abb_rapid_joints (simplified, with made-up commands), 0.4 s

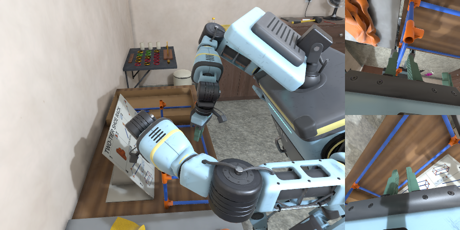R joints 150 31 -119 126 -82 66 120, 412 -121 189, 14 0 -99, 52 85 8, 19. L joints 123 13 -93 66 -61 107 -123, 506 71 210, -48 0 -88, 1 -100 0, 22. Torso joints 392. Base. Camera 517 589 770, 0 -83 -55, -100 3 -3
T_ROB_R: MoveAbsJ [150.2,31.4,-118.7,126.3,-81.5,65.7,119.6], v10, fine, tool0;
T_ROB_R: g_MoveTo 19.4;
T_ROB_L: MoveAbsJ [122.9,13.2,-93.2,66.4,-61.4,106.6,-123.2], v10, fine, tool0;
T_ROB_L: g_MoveTo 22.0;
Set_torso [392.0];
Set_base [0.0,0.0,0.0];

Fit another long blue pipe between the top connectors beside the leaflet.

T_ROB_R: MoveAbsJ [146.6,49.6,-121.0,128.3,-93.2,69.0,102.3], v300, fine, tool0;
Set_base [0.0,-0.1,0.0];
